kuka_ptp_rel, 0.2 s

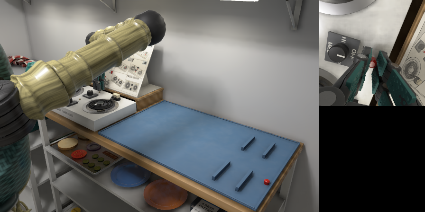R joints 107 7 72 92 -73 -74 -11, 689 202 956, 0 0 -100, 100 1 0, 12. Torso joints 615. Base. Camera -146 -884 1444, 71 58 -41, 63 -77 0

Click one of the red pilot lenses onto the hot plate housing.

PTP_REL {A1 -0.19, A2 -0.07, A3 -0.33, A4 0.03, A5 -0.19, A6 0.38, A7 0.05}
GRIP(0.0)
